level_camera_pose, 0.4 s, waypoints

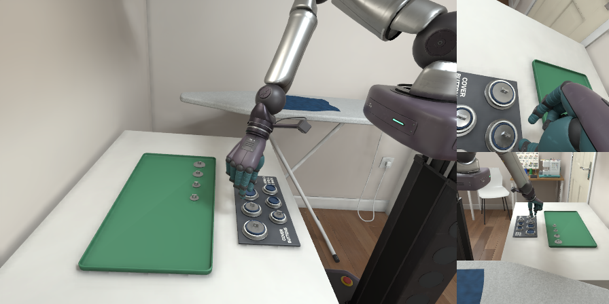R 77 366 536, 0 100 0, -49 0 -87, 12, tips 15 27 124, 15 66 126, 7 43 73, -10 40 62, -22 40 56. Camera 433, 4 44 90, 100 -8 0
R519591384500600500451500413012t500500500i500500500m500500500r500500500l500500500

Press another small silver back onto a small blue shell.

R491591392500600500480500402010t500502500i500498500m500500501r500500504l501499503
